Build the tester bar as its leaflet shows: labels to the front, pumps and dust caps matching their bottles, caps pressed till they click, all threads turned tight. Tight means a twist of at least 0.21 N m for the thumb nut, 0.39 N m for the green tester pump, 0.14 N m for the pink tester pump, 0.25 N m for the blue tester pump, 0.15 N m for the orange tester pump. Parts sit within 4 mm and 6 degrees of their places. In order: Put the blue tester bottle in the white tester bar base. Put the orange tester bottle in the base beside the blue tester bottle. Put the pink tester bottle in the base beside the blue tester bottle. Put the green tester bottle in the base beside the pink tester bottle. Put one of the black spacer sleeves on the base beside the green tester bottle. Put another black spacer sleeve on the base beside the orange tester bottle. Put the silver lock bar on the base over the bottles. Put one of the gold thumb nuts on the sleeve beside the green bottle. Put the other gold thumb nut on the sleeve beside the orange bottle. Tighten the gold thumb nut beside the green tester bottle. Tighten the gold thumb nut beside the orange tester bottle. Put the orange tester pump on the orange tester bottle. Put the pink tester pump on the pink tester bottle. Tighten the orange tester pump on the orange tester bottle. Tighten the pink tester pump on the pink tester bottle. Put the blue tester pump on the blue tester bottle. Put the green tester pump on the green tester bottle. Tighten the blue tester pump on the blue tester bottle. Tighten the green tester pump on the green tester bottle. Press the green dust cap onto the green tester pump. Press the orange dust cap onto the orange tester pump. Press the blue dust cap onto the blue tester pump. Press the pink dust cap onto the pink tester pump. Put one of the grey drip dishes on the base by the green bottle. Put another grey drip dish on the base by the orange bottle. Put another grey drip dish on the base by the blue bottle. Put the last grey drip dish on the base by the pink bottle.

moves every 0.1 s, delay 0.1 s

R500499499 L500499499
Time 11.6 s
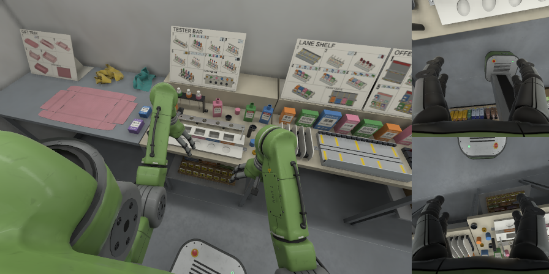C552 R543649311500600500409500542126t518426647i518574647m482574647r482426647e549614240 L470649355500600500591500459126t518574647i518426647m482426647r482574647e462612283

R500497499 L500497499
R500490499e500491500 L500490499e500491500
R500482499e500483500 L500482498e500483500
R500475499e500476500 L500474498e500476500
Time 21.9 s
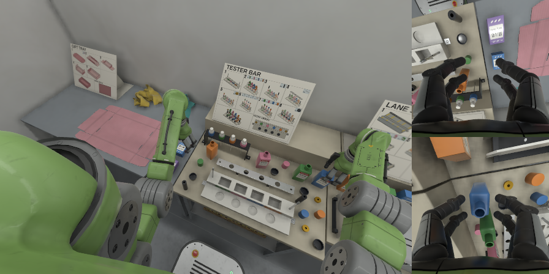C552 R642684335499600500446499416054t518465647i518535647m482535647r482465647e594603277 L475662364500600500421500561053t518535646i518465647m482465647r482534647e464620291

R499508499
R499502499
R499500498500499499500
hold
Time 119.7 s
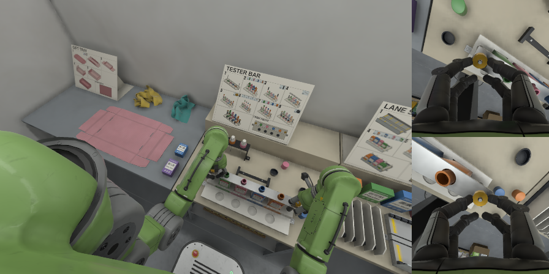C552 R594679298500600500599500515023t518481647i518520646m482511644r482488644e557645237 L510679337501600500600499509022t519518647i518480647m482487645r482513646e468640277

Rt500515494i500481492m500489495r500511495 Li499507498
Rt500512496i500485495m500492497r500508497 Lt500496499i499506498
Rt500503499i500495499m500501501r500499501 L499499499t500499499i500502499r500501500
R500498499500498500500t500499500i500501500m500506502r500494502 L500499499500498500500t500501500i500499500m500499500
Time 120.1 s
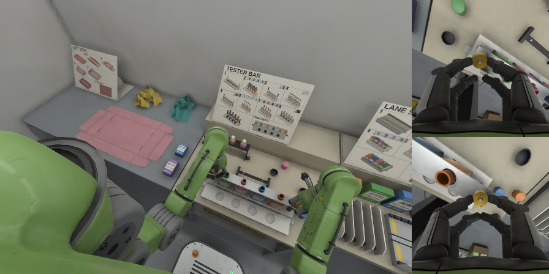C552 R594679298500600500599500515022t518482647i518520646m482506642r482493642e557645237 L510679337501600500600499508022t519518647i518480647m482488644r482512645e468640277

R502498500500488500500t500498500i500502500m500506502r500494502 L501499500500487500500t500501500m500498500r500503500
R504499501500474500500t500498500i500502500m500506501r500494501 L503499500500474500500t500502500i500498500m500497500r500503500
R506499502500459500500t500497500i500503500m500505501r500495501 L505499501500460500500t500502500i500497500m500496501r500504501
R506499503500449500500t500497499m500504500r500496500e502490503 L507498503500449500500t500503500i500496500m500496501r500504501e502497502
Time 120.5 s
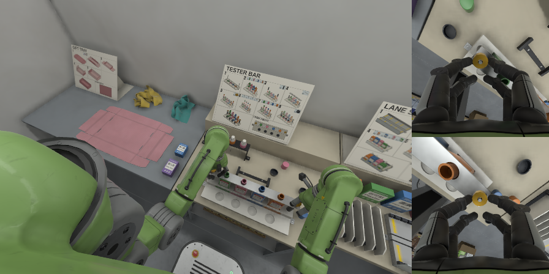C552 R596679299500600500592500540027t518479647i518522647m482512644r482486644e558644237 L511679337500600500594500533026t519520647i518478647m482486644r482514645e469639277

R506498505501443500500i500501500m500505501r500496501e501493501 L506498505500444500500e505492507
R504498507501442500500t500499500i500499500m500506501r500495501e502498502 L506498507499442500500t500502500i500499500m500498500r500502500e505490507
R503498508500442500500t500501500m500506502r500495502 L503499508499442500500i500502500m500497501r500503501
R501498509499442500500r500496501 L502498508500443500500t500500499m500496501r500504501
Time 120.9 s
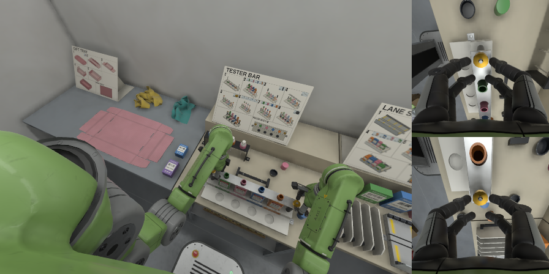C552 R598681301500600501535499594031t518476647i518523647m482518645r482481645e559643239 L514681340500600499541501591032t519523647i518475647m482483645r482518645e470638279

R499498508500442500500m500503501 L499498508501443500500m500496502r500504501
R497498508501442500500r500498500 L498498508500443500500t499499500m500497501
R495498507501442500500 L496499507500442500500
R494499506500442499500m500501500 L495499506500443500500m500499500r500501500
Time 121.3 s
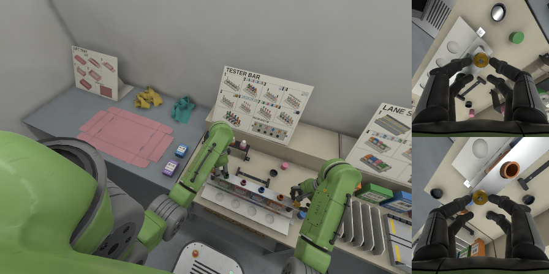C552 R598680305500600500453500588029t518477647i518522647m482522646r482478646e560641241 L514680344500600499461501592030t519523647i518477647m482479647r482521646e471634281

R492500505500442499500 L493499505500443500500m500499500
R491499504500442500500 L492499505500443500500
R491499501500443500500 L491500503500443500500
R491499500501443500500e498498499 L490499501500443500500e496497497
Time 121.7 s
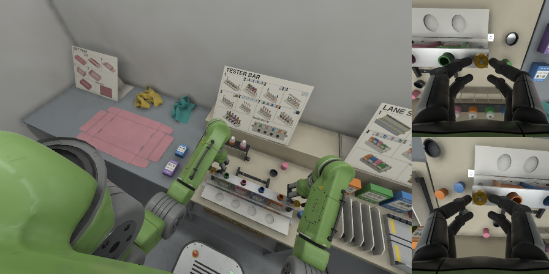C552 R595680307500600500403500524029t518477647i518522647m482522646r482478646e560639242 L511680346500600499406500534029t518523647i518477647m482478647r482522646e471631282

R490500497500442500500 L490499498500442500500
R490499496500442500500 L491499497500442500500
R492499494500442500500 L492500495500443500500
R493499493500442500500 L492500493500443500500
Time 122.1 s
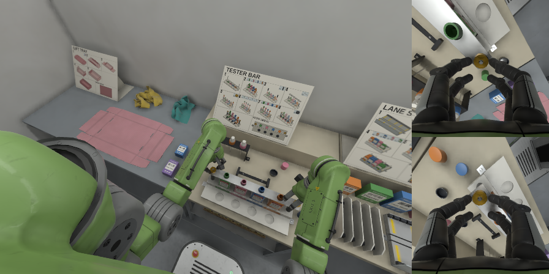C552 R591680307500600500417500444029t518477647i518522647m482522646r482477646e558637240 L508680346500600500412500453029t518523647i518477647m482478647r482522646e469628280

R494500491500442500500 L494499492500443500500
R496500491500442500500 L495499492500443500500
R498500490501442500500 L497500491500443500500
R500500490501442500500e497498494 L499501490500443500500e497495493
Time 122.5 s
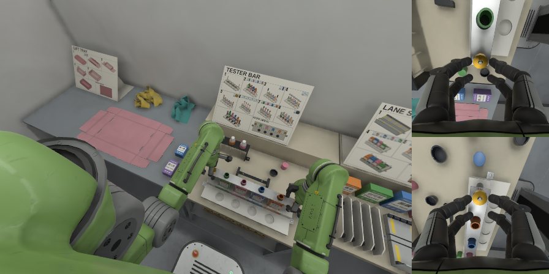C552 R589680304500600500486500401029t518477647i518522647m482522646r482477646e556634237 L505680343500600500474500403029t518523647i518477647m482478647r482522646e467625277

R502501490500442500500e499502496 L501501490500442500500e497496494
R504501491500442500500 L503501491500442500500
R505501492500442500500 L504501492499443500500
R506501493500444499500 L505501492499445500500
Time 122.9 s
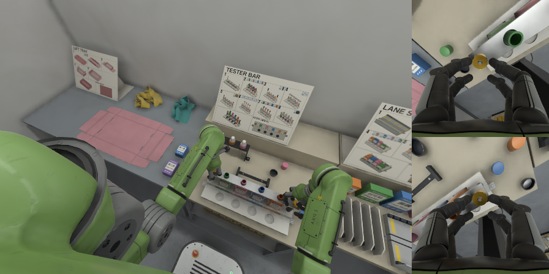C552 R590680300500600500564500423029t518477647i518522647m482522646r482478646e555634234 L506681340500600500554500416029t518523647i518477647m482478647r482522646e466622274

R506500495500453499500 L505500494500453500500
R505500497500464500500 L504500496500464500500
R503500499500480500500 L502500498500480500500
L501499499
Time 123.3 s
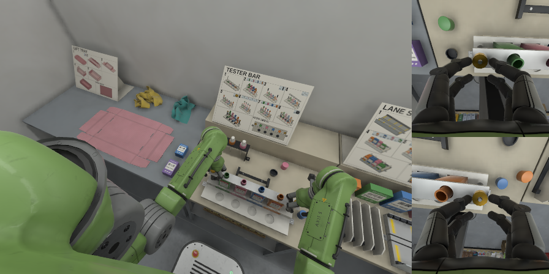C552 R593681299500600500597500475029t518477647i518522647m482522646r482477646e555631233 L508681338500600500593500463029t518523647i518477647m482478647r482522646e466619274

R499499499
hold
Rt500503500i500497500m500498500r500502500 Lt500496500i500504500m500503500r500497500
Rt500508500i500491500m500492500r500507500 Lt500490500i500509500m500509500r500492500
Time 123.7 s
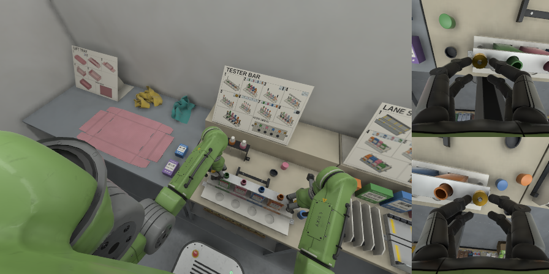C552 R593681298500600500597500477029t518478647i518522647m482522646r482478646e555631232 L508681338500600500594500465029t518522647i518477647m482478647r482522646e466618273

Rt500511500i500489500m500488500r500511500 Lt500495500i500504500m500504500r500497500
Rt500504499i500494498m500495499r500504499 L500500499t500493496i500512495m500510496r500490496
Rt500513494i500480491m500485493r500515493 Lt500484491i500526487m500521489r500479489
Rt500522488i500467482m500475485r500525486 Lt500476487i500537479m500531482r500469482
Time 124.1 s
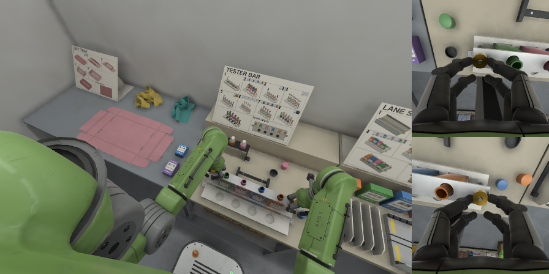C552 R593681299500600500597500477022t518481648i518519648m482513646r482486646e555631232 L508681338500600500594500465023t518518647i518479647m482487645r482514645e466618273

R499500499500502500500t500525486i500464479m500474483r500527484 L500499500501502499500i500536481m500523486r500477487
R498499500501512500500t500527487i500462479m500478488r500522488e500499500 L498499500501512499500t501475488i500537481m500520489r500480489e499506499
R496499501501525500500m500479488 L496498501500525500500
R494499502500540500500 L495498503500540500500t500478490i500533484m500517492r500483492
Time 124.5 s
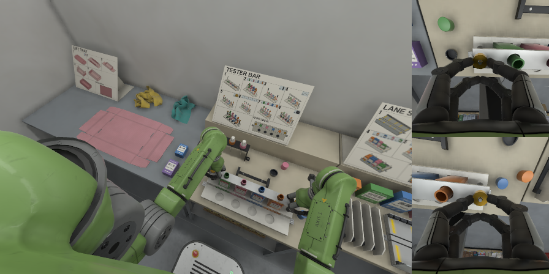C552 R592681299500600500594500465019t518483646i518518646m482505641r482495641e555631232 L508681338500600500589500454020t519517646i518481646m482495641r482505640e465619273

R493499504500551501500 L495499505501550500500t499484494i500525490m500509496r500491497
R494499506500556501500 L495499507501555500500t499488496i500520493m500504499r500496499
R495499507500557500500 L496499508501557500500t500485494i500524490m500508496r500492496
R497499507500557500500 L498499508500557500500t500482492i500527488m500512494r500488494
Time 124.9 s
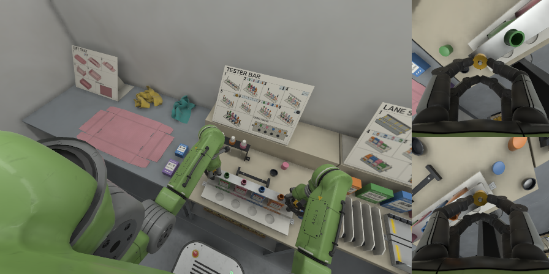C552 R590680301500600500548500412019t518483646i518518646m482505641r482495641e555633233 L506681340500600500537500407021t518518646i518481646m482494642r482506642e466622274

R498499508500558500500e502503504 L500499508500556500500t500479491i500530486m500516492r500485492e504510508
R500499508500558500500 L502499508501556500500t500476489i500533484m500518490r500482490
R502499507500557500500 L504499507501556500500t500474487i500535481m500521487r500479487
R504499507500557500500 L505499506500557500500
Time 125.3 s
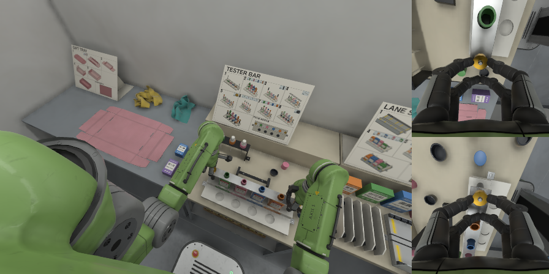C552 R589680304500600500467500406019t518482646i518518646m482505641r482495641e556634236 L506680344500600500458500409020t518518646i518482646m482495642r482505642e467625277

R505499506500557500500 L507499505500556500500
R507499504500557500500 L508499504501556500500
R508499503500557500500 L509499502501556500500
R508499501500557500500 L510499500500556500500
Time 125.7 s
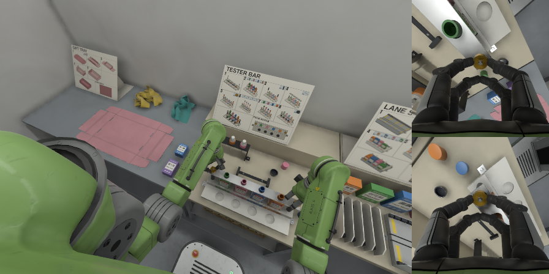C552 R592680307500600500409500459019t518482646i518518646m482505641r482495641e558637240 L508680346500600500405500468019t518518646i518482646m482495642r482505641e469627280

R509499499500557500500 L510499499500556500500
R508499497500557500500 L510499497500556499500
R508499495500558500500 L509499495500556499500
R507499494500558500500 L508499493501557500500
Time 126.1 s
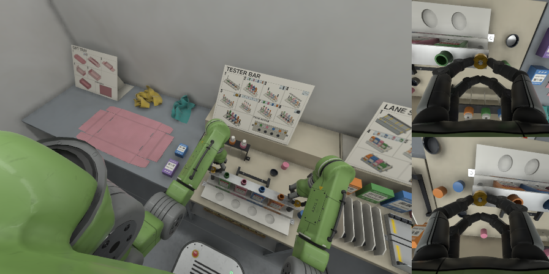C552 R596680307500600500408500539019t518482646i518518646m482505641r482495641e560639242 L512680346500600500412500547019t518518646i518482646m482495642r482505641e471630281

R506499493500556500500 L507498492501555500500
R504499493500547500500 L505499492500546500500
R502499494500535500500 L503499493500534500500
R501499496500520500500 L502499495500519500500
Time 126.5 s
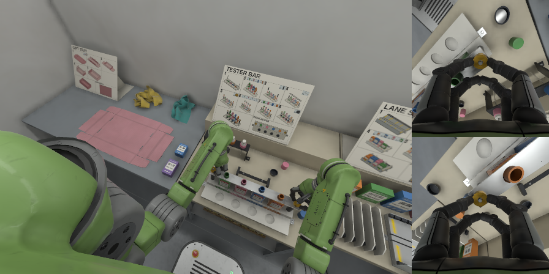C552 R598680305500600500458500591019t517482646i518518646m482505641r482495641e560641241 L514680343500600500464500593019t519517646i518482646m482495642r482505641e471632281

L501499497500507500500
hold
hold
R500499498500506500500 L501499497500507500500
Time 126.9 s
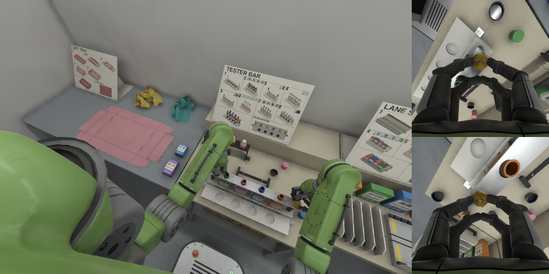C552 R598680304500600500468500595019t517482646i518518646m482505641r482495641e560642241 L514680343500600500475500597019t519517646i518482646m482495642r482505641e471633280

R501499497500511500500t502527487i499463480 L501499496500514500500
R501499497500513500500i499463480 L501498496500517500500
R500499497500513500500i498463480 L501499496500517500500
R500499497500513500500i498463480 L500499495500517500500
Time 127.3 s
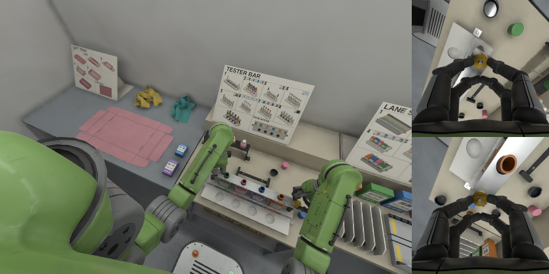C552 R598680304500600500481500598019t517482646i518518646m482505641r482495641e560642241 L514680342500600500494500600019t519517646i518482646m482495642r482505641e471633280

R500499497500512501500i498463480 L500498495500516500500
R500499497500508500500i498462479 L500499497500511500500
R499499498500504500500i498462479
Ri498462479
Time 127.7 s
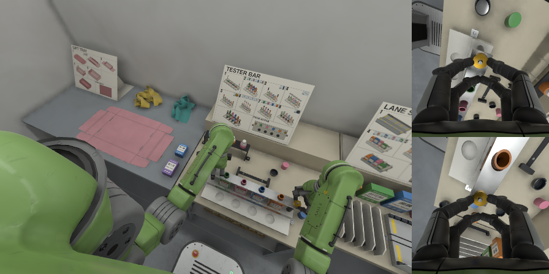C552 R598680303500600500494500600020t517483646i518518647m482505641r482495641e560642240 L515680341500600500513500599019t519517646i518482646m482495642r482505641e471634279

Ri498462479
Ri498462479 L500499498500501500500
Ri498462479 L499499497500508500500i501535482r500480488
Ri498462479 L499499496500515500500i501535482
Ri498462479 L499499496500518500500i501535482
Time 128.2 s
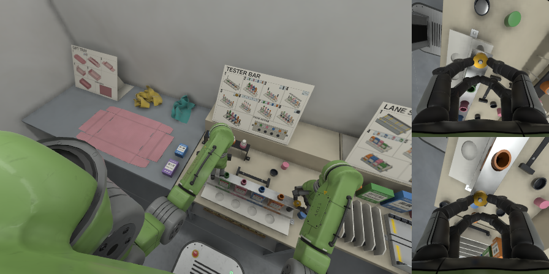C552 R598680303500600500494500600020t517483646i518518647m482505641r482495641e560642240 L514680341500600500517500599019t519517646i518482646m482495642r482505641e470634279

Ri498462479 L499499496500517500500i502535482
Ri498462479 L499499497500512500500i502535481
Ri497462479 Li502535481
Ri497462479 Li502535481
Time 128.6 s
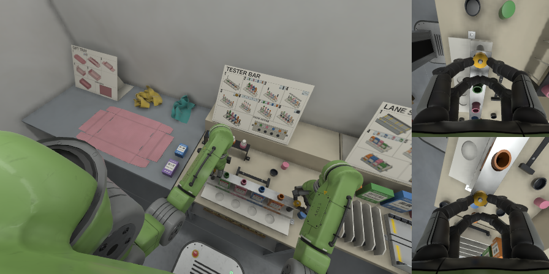C552 R598680303500600500494500600020t517483646i518518647m482505641r482495641e560642240 L514680340501600500538500593019t519517646i518482646m482495642r482505641e470635279

Ri497462479 Li502535481
Ri497462479 L499499498500502500500i502535481
Ri497462479 L498499498500508500500i502535481
Ri497462479 L498499497500515500500i502535482
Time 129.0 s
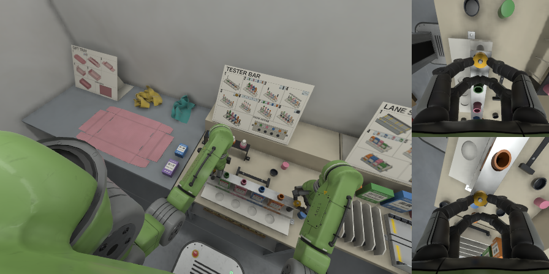C552 R598680303500600500494500600020t517483646i518518647m482505641r482495641e560642240 L514680340501600500540500592019t519517646i518482646m482495642r482505641e470635279

Ri497462479 L498499496500518500500i502535481
Ri497462479 L498499496500518500500i502535481
Ri497462479 L498499497500512500500i503535482
Ri497462479 Li503535482
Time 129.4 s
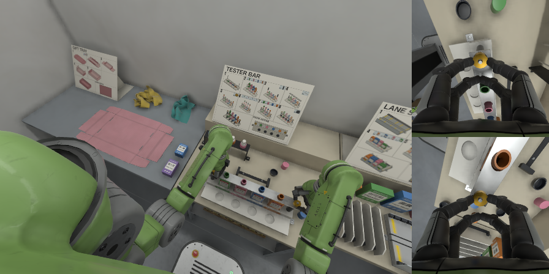C552 R598680303500600500494500600020t517483646i518518647m482505641r482495641e560642240 L514680339501600500560500580019t519517646i518482646m482495642r482505641e470636278

Ri497462479 Li503535481
Ri497462479 Li503535481
Rt501521491i497470486m500484491r500516491 Lt499480491i502527487m500516491r500484491
Rt500507498i499489497m500494498r500506498 L499498499t500493498i501510497m500506498r500494498
R500498499t500499500i500501500m500501500r500499500 Lt500501500i500499500m500499500r500501500
Rt500499500r500499500 L499498499t500501500i500499500m500499500r500501500
Rt501498499i500501499m500501499r500499499 Lt500501500i500498500m500499500r500501500
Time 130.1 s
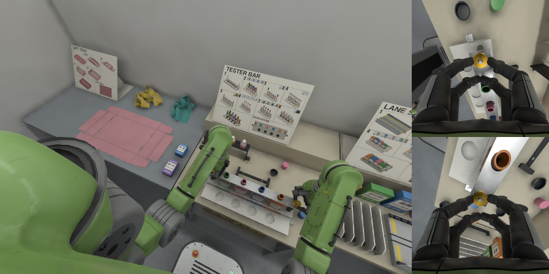C552 R598680303500600500494500600022t517481647i518519647m482506642r482494642e560642241 L514680339500600500561500579022t520519647i518481647m482494643r482506642e470636278

Rt500498500i500501500m500502500r500498500 Lt500501500i500498500m500498500r500502500
R500497499t501495500i500504500m500508501r500492501 L500497499t499505500i500495500m500492501r500508501
R502487499501498500500t501495500i500505500m500512503r500488503 L500489500t499508500i500494500m500486503r500514503
R508477499501494500500t501497500i500503500m500513504r500488504 L502480504t499506500i500496500m500486503r500514503
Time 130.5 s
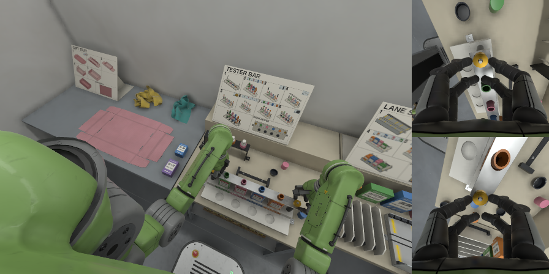C552 R598679303500600500495500600030t518477647i518523647m482511643r482489643e560642241 L514679339500600500562500579030t519523647i518477647m482489643r482511643e470635278

R523472498500483500500m500510503r500490503 L510478517501497500500t499501500m500489503r500511503
R538472496499472500500m500506502 L519482532500495500500
R548479493500465500500m500504501r500496501 L526490543500494500500t500499500m500496501r500504501
R550487488500463499500 L528496548500493500500
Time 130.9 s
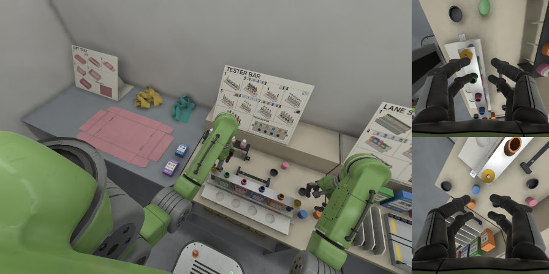C552 R610668302500600500466500594034t518475647i518525647m482522646r482477646e566635245 L520671349501600500558500581036t518526647i518474647m482476646r482524646e475631286

R548493482500463499500 L529499549501492500500
R544495478500464499500 L529498548501493500500
R533497480500471499500e511476495 L527498546501493499500e516488524
R522498484500479499500 L526498544502493499500e525475540
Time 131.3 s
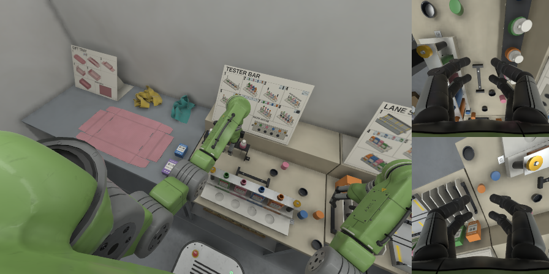C552 R629666294499600500424499565034t518475647i518525647m482524647r482476647e573628245 L531671368499600499549501587036t519526647i518474647m482475647r482525646e487623304

R510498491501489499500 L521499537501494499500
R503499497 L515499528501496499500
L508500516
L503499507502499500500
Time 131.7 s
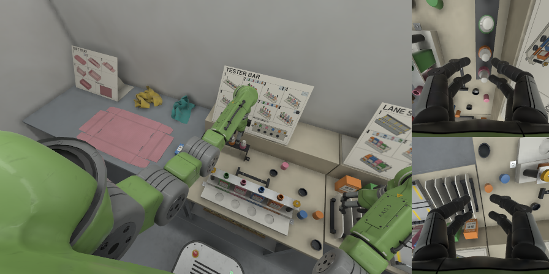C552 R634666291500600501415499553034t518475647i518525647m482524647r482476647e575624244 L540672382500600499543501590036t519526647i518474647m482475647r482526646e496613318

hold
hold
hold
hold
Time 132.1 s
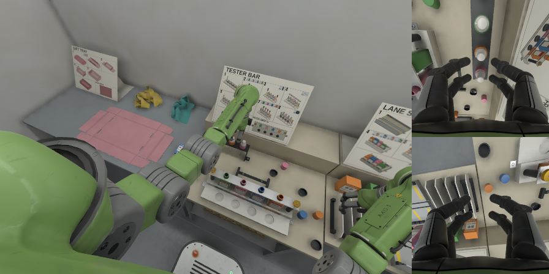C552 R634666291500600501416500554034t518475647i518525647m482524647r482476647e575624244 L541672383500600500542500591036t519526647i518474647m482475647r482525646e497611319

L499506500e500506501
L498514500500500499500e500508501
L498522499
L498525499
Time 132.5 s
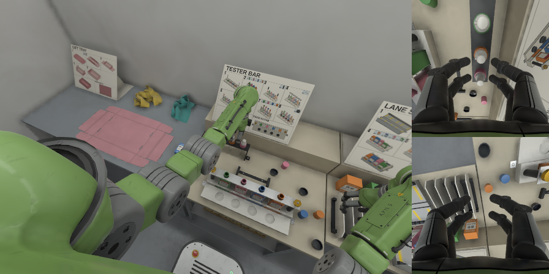C552 R634665291500600501416500554034t518475647i518525647m482524647r482476647e575623244 L540674384500600500542500591036t519526647i518474647m482475647r482526646e497612319

L498525498
L499519499
L499510499
L499505499
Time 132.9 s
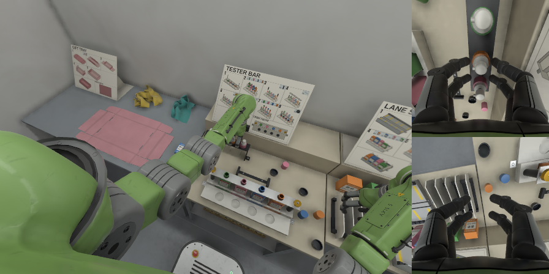C552 R634665291500600501416500554034t518475647i518525647m482524647r482476647e575623244 L540684383500600500542500591036t519526647i518474647m482475647r482525646e497613320

L499501499
hold
hold
hold
hold
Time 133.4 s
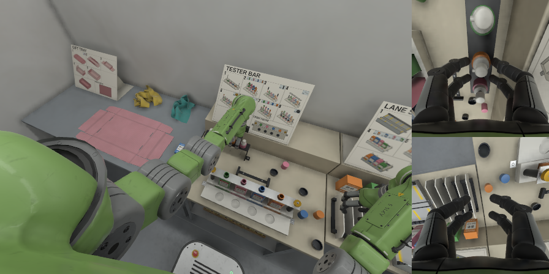C552 R634665291500600501416500554034t518475647i518525647m482524647r482476647e575623244 L540685383501600500542500591036t519526647i518474647m482475647r482525646e497614319

hold
L498499499
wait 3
Lt500495500i500505500m500505500r500495500
Lr500490500
Lt500495500i500505500m500505500r500496500
Lt500500499i500501500m500505500r500495500
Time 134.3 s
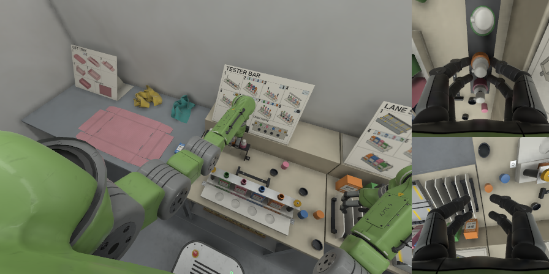C552 R634665291500600501416500554034t518475647i518525647m482524647r482476647e575623244 L540685383501600500542500591030t519523647i518476647m482478647r482520646e497614319

Lm500505500r500497500
Lt500495499i500507498m500504499r500495499
Lt500491498i500512497m500508497r500491497
Lt500491498
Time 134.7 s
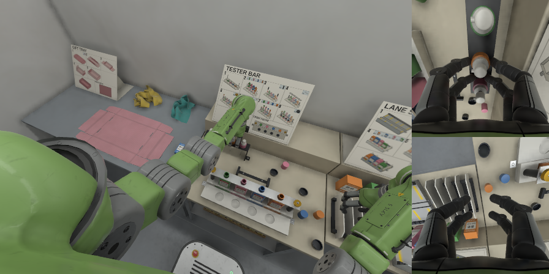C552 R634665291500600501416500554034t518475647i518525647m482524647r482476647e575623244 L540685383501600500542500591029t519523647i518477647m482483646r482516646e497614319

L499491499t500491498i500512497m500506498r500494498
L499479499
L499462499i500512496
L499447499t500493498i500511497m500499500r500501500
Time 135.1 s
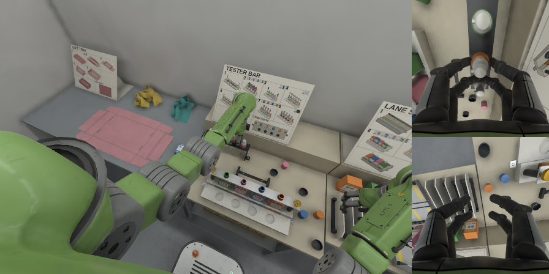C552 R634665291500600501416500554034t518475647i518525647m482524647r482476647e575623244 L540679383501600500542500591028t519521647i518477647m482490644r482509644e496613319

L500438496t500492497i500512496m500500499r500499500
L502435493
L508442482r500499500
L518454466
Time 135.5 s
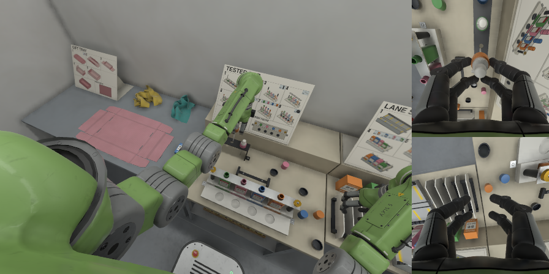C552 R634665291500600501416500554034t518475647i518525647m482524647r482476647e575623244 L541654382501600501542498591028t519521647i518478647m482490643r482508644e497608319

L526471452
L531484444499500501500
L532493441
L532496441
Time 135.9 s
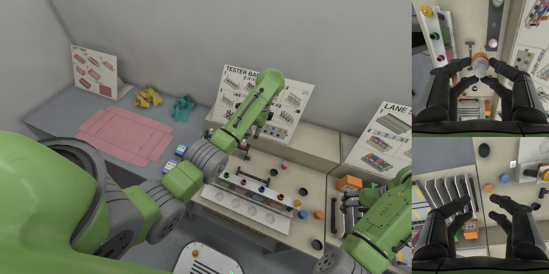C552 R634665291500600501416500554034t518475647i518525647m482524647r482476647e575623244 L552644362501600501542498591028t519521647i518478647m482490643r482508644e500604309

L532497441
L533498441
L532498441
Re501501501 L532497441e512487475
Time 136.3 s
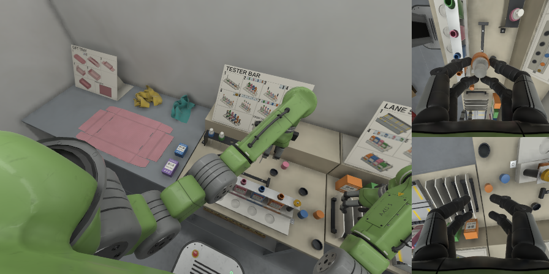C552 R634665291500600501416500554034t518475647i518525647m482524647r482476647e575623244 L566642338500600501542499591028t519521647i518478647m482490643r482508644e504604297

L532499441
L531504443t500493498i500510497m500498501r500502500
L526512452t500494498i500509497
L517518467t500493498i500510497
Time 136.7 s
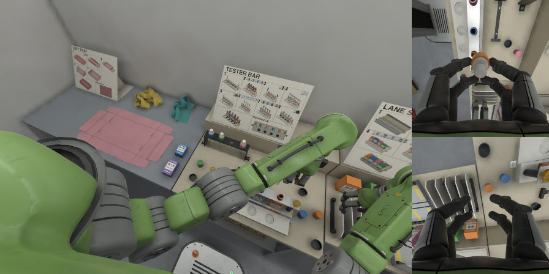C552 R634666292500600501416500554034t518475647i518525647m482524647r482476647e575624245 L579645314500600501542499591028t519521647i518478647m482489643r482509644e509601286

L508519482t500492498i500512497m500501501r500499500
L502511493m500501500
L499504499t500494499i500509498m500499501r500502501
Lt500496499i500507498m500496501r500504502
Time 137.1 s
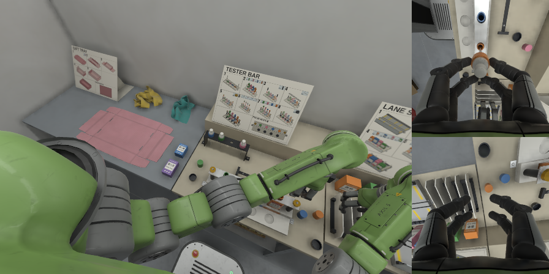C552 R633666292500600501416500554034t518475647i518525647m482524647r482476647e575624245 L583651308500600500542500591028t519521647i518478647m482489644r482509644e511604283

hold
Lt500495498
Lr500501500
L498502499
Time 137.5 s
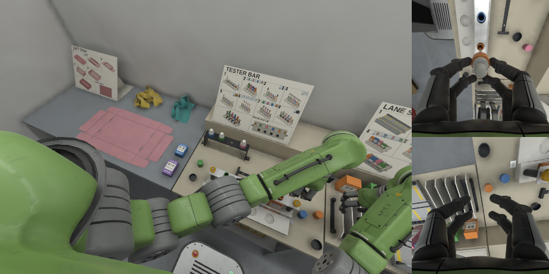C552 R634666292500600501416500554034t518475647i518525647m482524647r482476647e575624245 L583651308500600500542500591028t519522647i518477647m482486645r482512645e511605283

L498508500
L498517500
L498525501500500500500
L498534500
